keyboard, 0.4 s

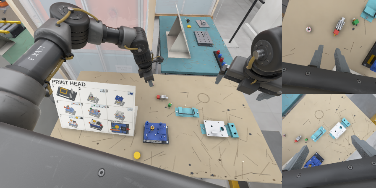R 307 315 242, 30 91 28, 80 -8 -60, 110. L 55 569 480, 24 97 4, 16 0 -99, 30. Base. Head 14 55. Camera 1575, 0 82 57, 100 0 0

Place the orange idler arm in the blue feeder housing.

L> a100 f19 w21 e3
